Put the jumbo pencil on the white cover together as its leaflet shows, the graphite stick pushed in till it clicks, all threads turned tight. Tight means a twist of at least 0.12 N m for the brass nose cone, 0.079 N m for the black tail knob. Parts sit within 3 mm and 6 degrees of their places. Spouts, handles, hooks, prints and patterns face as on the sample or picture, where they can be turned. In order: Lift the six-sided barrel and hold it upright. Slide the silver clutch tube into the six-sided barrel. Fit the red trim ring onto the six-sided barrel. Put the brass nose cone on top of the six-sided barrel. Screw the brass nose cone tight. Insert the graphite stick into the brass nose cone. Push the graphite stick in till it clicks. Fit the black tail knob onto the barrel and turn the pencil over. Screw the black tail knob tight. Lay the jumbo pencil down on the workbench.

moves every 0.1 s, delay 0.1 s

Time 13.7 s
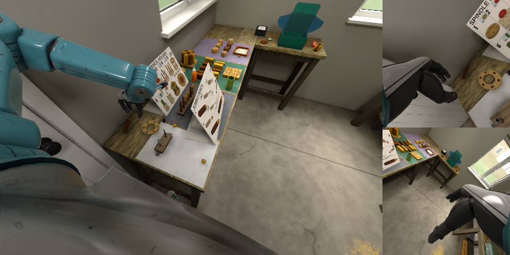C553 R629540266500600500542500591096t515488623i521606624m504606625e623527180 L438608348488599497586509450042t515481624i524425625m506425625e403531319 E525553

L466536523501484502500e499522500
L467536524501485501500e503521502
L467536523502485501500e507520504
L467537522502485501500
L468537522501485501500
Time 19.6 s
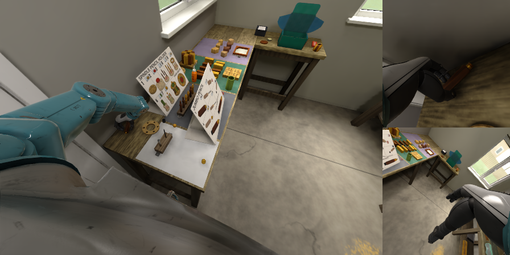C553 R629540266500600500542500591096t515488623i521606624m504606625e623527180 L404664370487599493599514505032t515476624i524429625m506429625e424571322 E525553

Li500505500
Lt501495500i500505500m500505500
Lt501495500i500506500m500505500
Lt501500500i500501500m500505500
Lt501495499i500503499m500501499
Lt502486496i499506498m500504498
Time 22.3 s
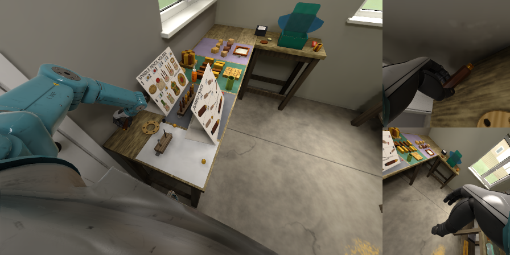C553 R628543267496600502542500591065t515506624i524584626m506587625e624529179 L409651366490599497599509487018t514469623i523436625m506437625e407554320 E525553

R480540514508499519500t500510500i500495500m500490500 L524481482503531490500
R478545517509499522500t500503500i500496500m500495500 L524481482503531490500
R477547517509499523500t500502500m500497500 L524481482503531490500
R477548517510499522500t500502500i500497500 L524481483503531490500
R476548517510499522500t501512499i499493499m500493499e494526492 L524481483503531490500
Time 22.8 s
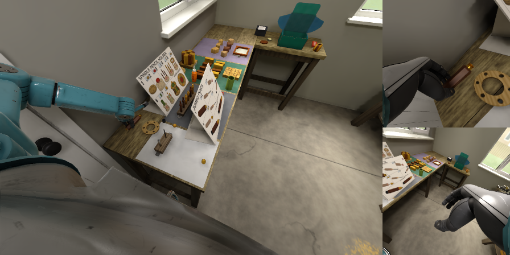C553 R617562274465593514541502591045t515516624i524576626m506577625e623543177 L421642358506600503580497440018t514469623i523436625m506437625e391547310 E525553

R475547518510498523500t500501500i500499500m500499500 L523481484503531490500t502481494
R473546518510498523500t500499500i500502500 L522482484504531490500
R474542516509500522500 L521483486504529491500
R476538514509500520500e495533506 L519484487503526492500
R474537515509500519500e487558508 L520485487502526492500
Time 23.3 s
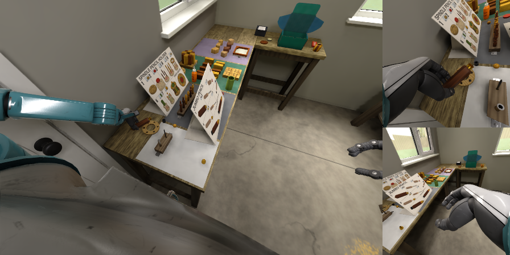C553 R602585284431567526537502593041t515519624i524575625m506575625e622551176 L433632350524597501535492407018t514470624i523436625m506437625e379543294 E525553

R466538517508499519500 L524486485503528491500
R460536517507499516500 L527488485503530490500
R456534517505499511500 L529491484503531490500
R455531516503500507500 L532494484502528488500
R454527515502500505500 L537497483499521483500
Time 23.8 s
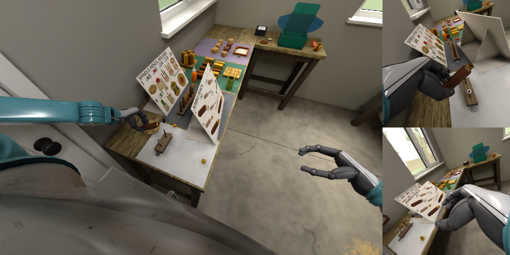C553 R583603293414539533536501593042t515518624i524575626m506575625e612581182 L447625341537592490483496402018t514470624i523436625m506437625e375541286 E525553

R461521512501500503500 L533499485496513484500
R475512507501500502500 L521501491496506489500
R487506503 L512502495498502494500
R492504502500500501500 L509502496498501495500
R492503503500500501500 L509502496498500496500
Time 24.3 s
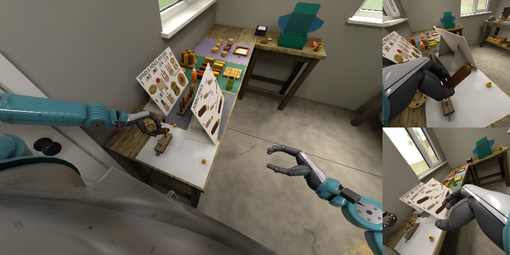C553 R566612298412534533536500593042t515518624i524575626m506575625e605591187 L461624335553582477461499408018t514469624i523436625m506437625e377543291 E525553

R491503503 L508502497498500496500
R490503502501500501500 L508502496498501496500
R491503502 L508502496498501496500
R491504502500500501500 L509501496498500495500
R491504503500500501500 L509502496498500495500
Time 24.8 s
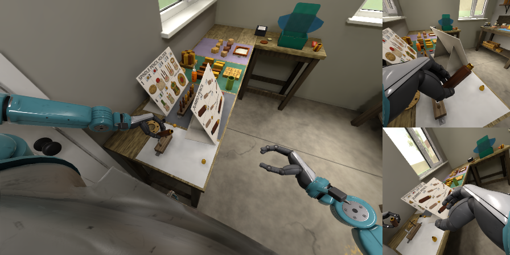C553 R561614300411531534536500593042t515518624i524575626m506575625e602594189 L466625333559576473460499408018t514469624i523436625m506437625e379545295 E525553

R490504503 L509502496498500496500t501482494m500511495e503506503
R480508505501500502500e500503502 L518506493497501492500e506515506
R464514509502500504500e481516512 L533511487494502485500e513526514
R452517513502500505500e467525515 L543515483491503480500
R447519514502500505500 L546517482490503479500
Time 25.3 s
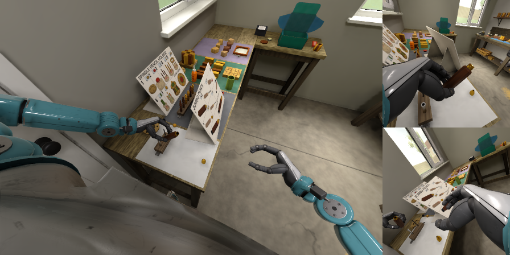C553 R551617302410528534535500594042t515518624i524575626m506575625e599597192 L475627329569565468458499409018t514470624i523437625m507437625e382550299 E525553

R449520513502500504500 L547517482490503479500
R453521513502500504500 L547518482490503479500
R461520511501499504500 L545519483491502480500
R473517508501500503500 L542520483492502482500
R485511504501500502500 L535518485493502485500
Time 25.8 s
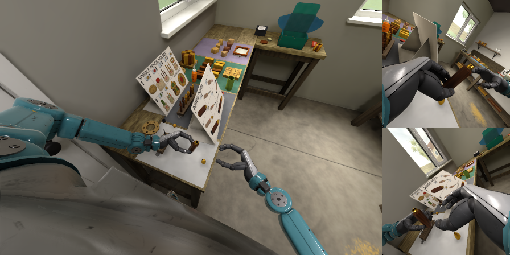C553 R526627309408519534535500594042t515518624i524575626m506575625e579610201 L500635319585528455453500412018t514470623i523437625m507437625e400573307 E525553

L526514488495502489500
R499502500 L515509493497501494500
hold
L501501500
hold
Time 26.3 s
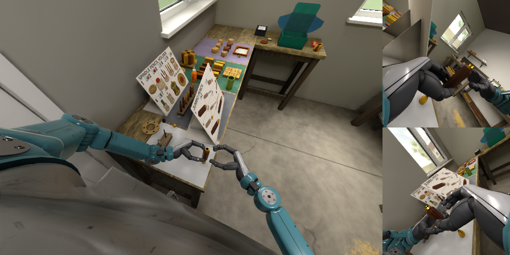C553 R522630310408517534535500594042t515518624i524575626m506575625e573612202 L512640314587509451450501413018t514470623i523437625m507437625e413586307 E525553

hold
R498501500501503500500t500503500i500496500m500497500
R494502500502506501500t500505500i500495500m500495500
R490503500502507502500i500495500m500495500
R489504501502506502500t500504500i500495500m500495500
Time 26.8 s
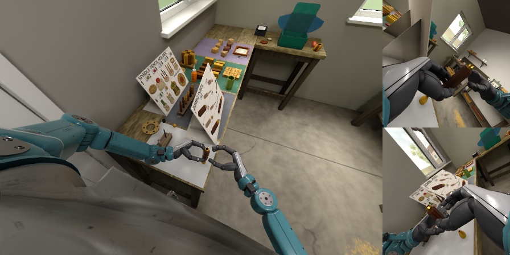C553 R521631310409515539540499592035t515521624i524572626m506571625e570612200 L512640314587510451451501413018t514470623i523437625m507437625e413586307 E525553

R487503504501504501500t500504500i500495500m500495500
R486503506t500504500i500495500m500495500
R490502505t500504500i500494500m500495500
Rt500504500i500494500m500495500 Lt503481494
Rt500504500i500494500m500495500
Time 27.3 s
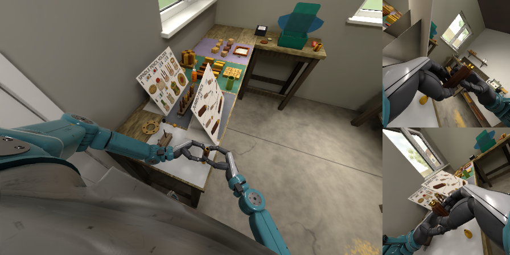C553 R515632312411514544544498590022t516527624i524564626m506564625e561614200 L512640314587510451451501413018t514470623i523437625m507437625e413586307 E525553

Rt499500500i500499500m500497500
Rt500508498i499496498m500497498
Rt501517495i499492497m500493496
Rt502524492i498489496m500490495
Rt502522493
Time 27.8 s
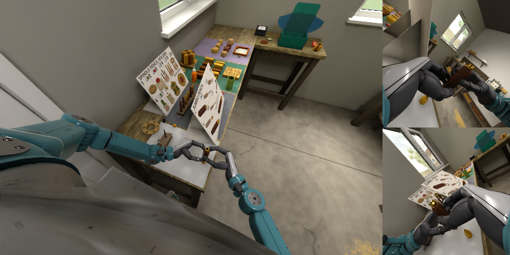C553 R515632312411514544544498590018t515528624i524561625m506562625e561614201 L512640314587510451451501413018t514470624i523437625m507437625e413586307 E525553

Rt502522493i498489497m499490496
Ri499488496
hold
hold
Lt501490498i500505499m499506498
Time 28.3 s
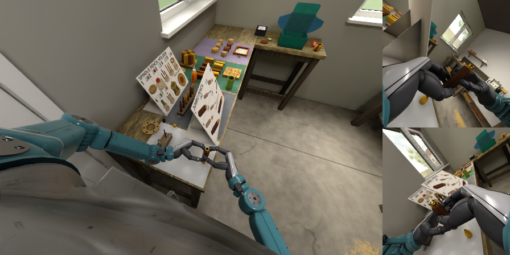C553 R515632312411514544544498590017t516529624i525561625m506562625e561614201 L512640314587510451451501413018t514470624i523437625m507437625e413586307 E525553

Lt501500500i500500501m500501500
Lt500501500i500499500m500499500
Lt500501500i499498500m500498500
Lt500502499i500498499m500498499
Lt500502500i500497500m500497500
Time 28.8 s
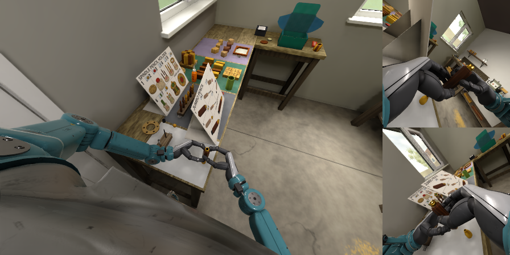C553 R515632312411514544544498590017t515529624i525561625m506562625e561614201 L512640314587510451451501413022t514472624i523435626m506435625e413586307 E525553

Lt501508500i500492500m500492500
hold
hold
Lm500498500
Lm500499500
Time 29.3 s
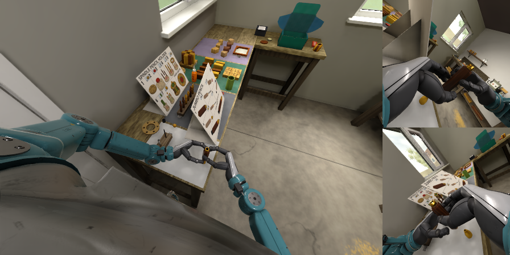C553 R515632312411514544544498590017t515529624i525561625m506562625e561614201 L512640314587510451451501413038t515480624i523426625m506426625e413586307 E525553

hold
L495499503i501499500
L487497508
L479493509501498502500
L475487507503495508500
L477484502504492512500
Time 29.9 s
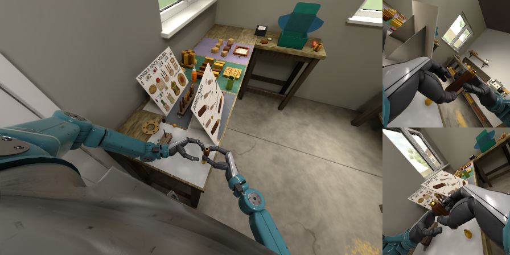C553 R515632312411514544544498590017t515529624i525561625m506562625e561614200 L506638316587512453453501412039t515480624i524426626m507426625e409583307 E525553

L483484498505491514500
L487486495505491514500
L489485495506492514500
Rt503522492i497489496 L488486496506493514500
L486487498507495515500
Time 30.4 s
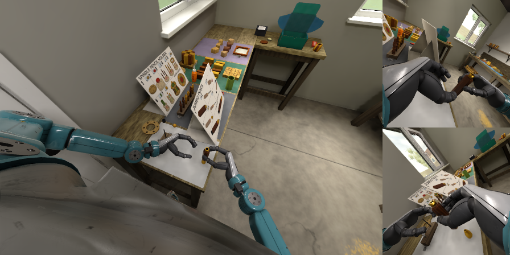C553 R515632312411514544544498590017t515529624i525561625m506562625e561614201 L497631316587539469467499406039t515480624i524425626m507426625e392573299 E525553

L486489499508495515500e490475504
L485491502511502515500
L484495506515514515500
L484497509517523514500
L483498511517525514500
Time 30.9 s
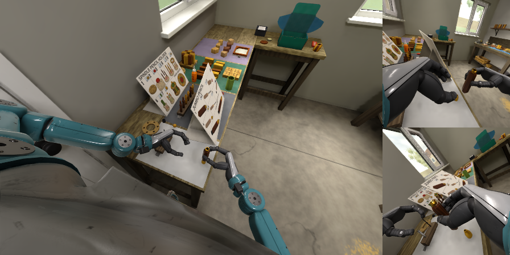C553 R515632312411514544544498590017t516529624i523561625m506562625e560614201 L489628317571565474459509409039t515480624i524425626m507426625e386561299 E525553

L483499512517526514500
L483499512517526514500
L483500513518526513500
L482501513518525514500
L482502512517526514500
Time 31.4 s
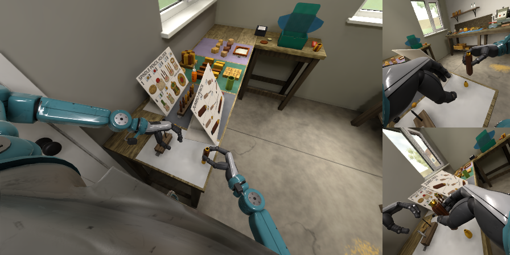C553 R515632312411514544544498590017t516529624i523561625m506562625e560614201 L479628323539588473420518443040t515480624i524425626m507426625e385552302 E525553

L482501512517526514500
L483501511517525513500e503492506
L483501510517524513500e503494505
L486501508514521511500e502498503
L489502506510515509500e502498503
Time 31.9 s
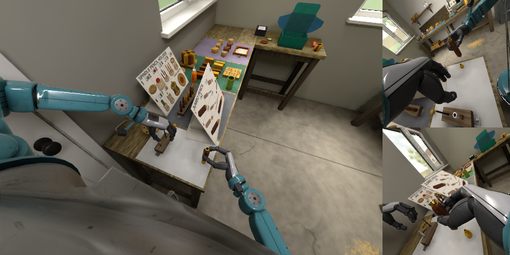C553 R515632312411514544544498590017t516529624i523561625m506562625e561614201 L468629330507599493401507489040t515480624i524425626m507426625e386548304 E525553

L494501504507509505500e501497502
L498500502503504502500e501499501
hold
hold
hold
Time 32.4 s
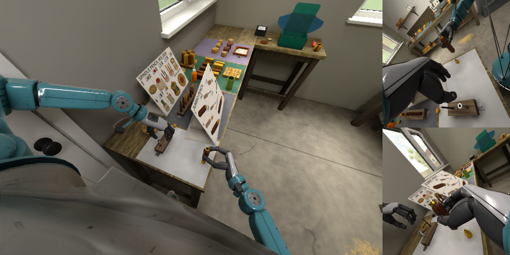C553 R515632312411514544544498590017t516529624i523561625m506562625e561614201 L466630332501600500400501501040t515480624i524425626m507426625e387548305 E525553

hold
Lt500504501i499496501m499504498
Lt500513502i497485502m499517488
Lt500524501i495475500m499529468
Lt501526498i495475497m500524458
Lt501520497i494484496m501513464
hold
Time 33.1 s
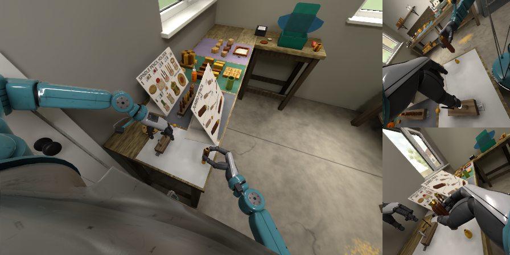C553 R515632312411514544544498590017t516529624i523561625m506562625e561614201 L466630332501600500400501501059t515502625i520402626m505454595e387548305 E525553

Lm501500492
Lm500500497
hold
hold
hold
L498503502500505500500t500495501i500504501
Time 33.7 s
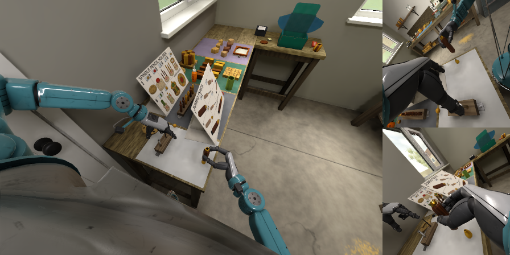C553 R515632312411514544544498590017t516529624i523561625m506562625e561614201 L466630332501600500400501501072t515513623i516395624m506457574e387548305 E525553

L496507504500511500500t500488502i500513502
L493511507500518500500t500485501i500518497
L491515509500523500500t499486497i499515494
Rt502522493 L490517510500526500500t500489491i500512486
L490517510500528500500t500488484i501511486
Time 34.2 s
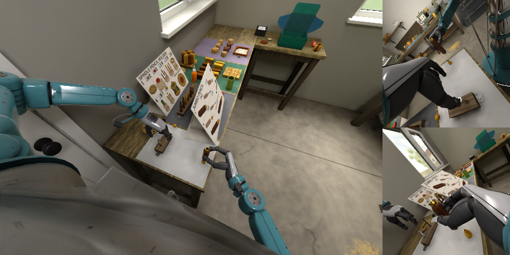C553 R515632312411514544544498590017t516529624i523561625m506561625e561614201 L462636335501600500406501534042t515493621i515417618m506457574e392552310 E525553

L490517509501527500500t501491485i501505491
L491519508501523500500t500495491i500503495
L494520505500514500500t499499498i499498500
L498519502t499497500i500502499m500500499
L500512501t500498499m500499500
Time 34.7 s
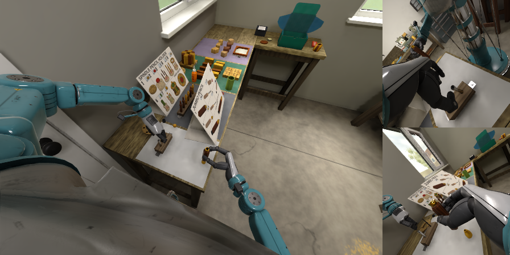C553 R515632312411514544544498590017t516529624i523561625m506561625e561614201 L459645338501600499421501562030t516485608i516422608m506457574e400558314 E525553

L500505501501500501500t500498499i500502499m501500500
Lt501493498i501506498m500500498
Lt501499499i500501500m500500501
Li500499500m500500501
hold
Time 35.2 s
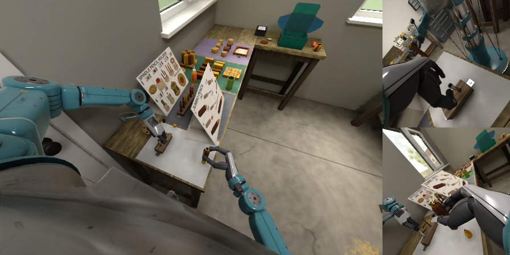C553 R515632312411514544544498590017t516529624i523561625m506561625e561614201 L459647339500600500422500562023t516480606i517427607m506456574e401560315 E525553

hold
hold
L500504500t500498500i500503500
L499509501t500496500i500505500
L500512501
L500510501i501505500
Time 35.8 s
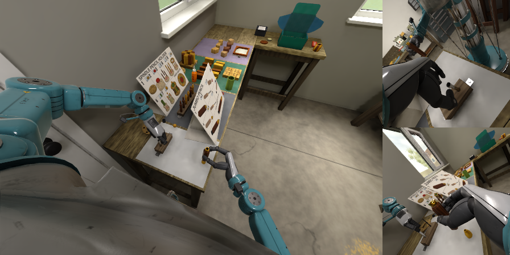C553 R515632312411514544544498590017t516529624i523561625m506561625e561614201 L458649339500600500422500562022t516479606i517428607m507456574e402561315 E525553

L500506500t501498500i501505500
Li501505500
Lt500497500i500505500
Lt500497500i500504500
Lt500496500i500504500
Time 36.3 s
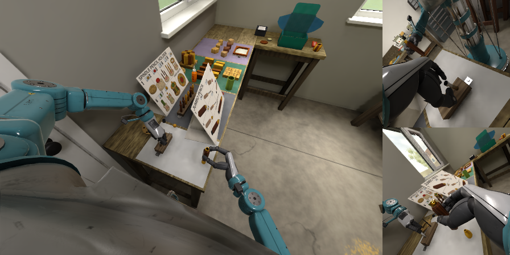C553 R515632312411514544544498590017t516529624i523561625m506561625e561614201 L458652339500600500422500562015t517475606i518435607m507456574e403562315 E525553

Lt501496500i501505500
Lt501496500
Lt500496500i500505500
Lt500496500i500504500
Lt500496500i500504500
